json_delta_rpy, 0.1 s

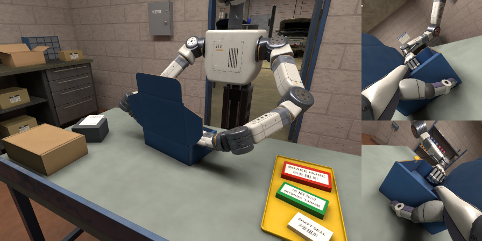R 576 -102 5, 4 30 -95, 1 95 30, 1, tips 87 17 101, 20 32 98, 6 34 96, -9 32 92, -22 41 98. L 583 84 20, -7 -47 -88, 14 87 -47, 6, tips 93 -15 96, 20 -36 107, 5 -38 106, -10 -37 102, -23 -37 97. Base. Camera 1185 427 450, -76 -52 -40, -56 83 -1

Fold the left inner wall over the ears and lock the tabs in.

{"right": {"grip": 0.00}, "left": {"grip": 0.00, "thumb": {"thumb_x": -6.9, "thumb_y": -2.5, "thumb_z": 2.4}, "index": {"index_x": -0.4, "index_y": 2.0, "index_z": -0.6}, "little": {"little_x": 0.1, "little_y": -1.5, "little_z": 0.6}}}
